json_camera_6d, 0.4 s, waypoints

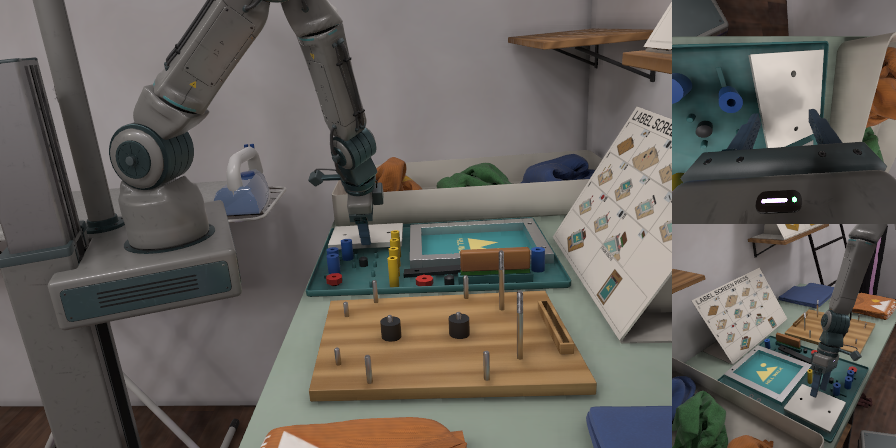R 66 4 1233, 15 68 72, 6 -74 67, 70. Base. Camera 1256, -10 -94 -32
{"arm": {"position": [0.066, 0.004, 1.233], "rotation": [-0.987, 0.055, 0.153, 0.064, -0.736, 0.674], "gripper": 0.070}, "base": [0.000, 0.000, 0.000]}

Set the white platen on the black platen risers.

{"arm": {"position": [0.068, 0.019, 1.244], "rotation": [-0.986, 0.057, 0.154, 0.062, -0.736, 0.674], "gripper": 0.070}, "base": [0.000, 0.000, 0.000]}
